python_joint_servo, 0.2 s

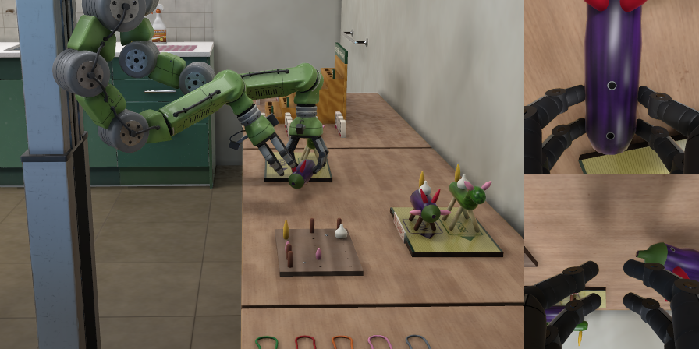R joints -34 -31 53 89 132 97 91, 480 -30 126, 57 0 -82, -1 100 -2, 23, tips 18 -19 146, 18 19 147, -18 19 146, -18 -19 147. L joints -4 1 56 40 46 -119 26, 552 138 72, 0 -9 -100, -94 33 -3, 43, tips 19 29 146, 18 -30 146, -18 -30 146, -18 29 147. Torso joints 783. Base. Camera 357 -1936 646, 3 96 -27, 100 -3 0
right.servo_j([-0.586, -0.546, 0.920, 1.546, 2.300, 1.685, 1.594])
right.gripper.move(0.023)
right.move_thumb(0.018, -0.019, 0.146)
right.move_index(0.018, 0.019, 0.147)
right.move_middle(-0.018, 0.019, 0.146)
right.move_ring(-0.018, -0.019, 0.147)
left.servo_j([-0.078, 0.019, 0.978, 0.701, 0.796, -2.083, 0.456])
left.gripper.move(0.043)
left.move_thumb(0.019, 0.029, 0.146)
left.move_index(0.018, -0.030, 0.146)
left.move_middle(-0.018, -0.030, 0.146)
left.move_ring(-0.018, 0.029, 0.147)
torso.move(0.783)
base.move(0.000, 0.000, 0.000)

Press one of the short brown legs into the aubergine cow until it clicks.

right.servo_j([-0.445, -0.558, 0.961, 1.552, 2.264, 1.860, 1.651])
right.gripper.move(0.022)
right.move_index(0.018, 0.018, 0.146)
left.servo_j([-0.020, -0.017, 1.080, 0.660, 0.976, -2.099, 0.640])
left.gripper.move(0.028)
left.move_thumb(0.019, 0.003, 0.136)
left.move_index(0.016, 0.005, 0.132)
left.move_middle(-0.020, 0.004, 0.134)
left.move_ring(-0.020, -0.004, 0.135)
